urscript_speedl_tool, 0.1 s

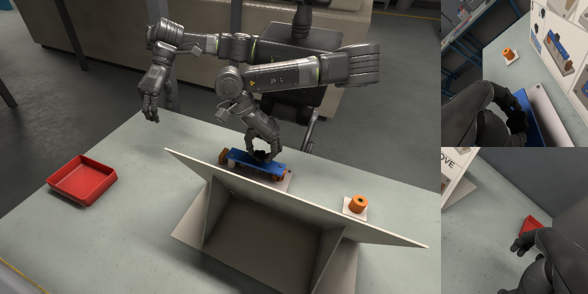R -176 434 628, 0 100 0, -44 0 -90, 62, tips 15 8 124, 24 85 126, 6 85 125, -10 40 66, -21 39 60. L 116 487 496, 0 100 0, -94 0 35, 30, tips 13 -24 124, 24 -70 125, 5 -69 125, -10 -43 56, -22 -41 51. Base. Camera 1426, 1 68 73, 100 -1 0

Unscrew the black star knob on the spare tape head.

speedl(in_tool([0.004, 0.002, -0.001, 0.00, 0.00, 0.00]), a=5) # right
rq_move(90) # right
set_thumb([0.000, 0.000, 0.000]) # right
set_index([0.000, 0.000, 0.000]) # right
set_middle([0.000, 0.000, 0.000]) # right
set_ring([0.000, 0.000, 0.000]) # right
set_little([0.000, 0.000, 0.000]) # right
speedl(in_tool([0.006, -0.003, -0.003, 0.00, 0.02, 1.91]), a=5) # left
rq_move(167) # left
set_thumb([0.000, 0.012, 0.001]) # left
set_index([0.003, -0.012, 0.001]) # left
set_middle([-0.001, -0.011, 0.002]) # left
set_ring([0.000, 0.000, 0.000]) # left
set_little([0.000, 0.000, 0.000]) # left
set_base([0.000, 0.000, 0.00])
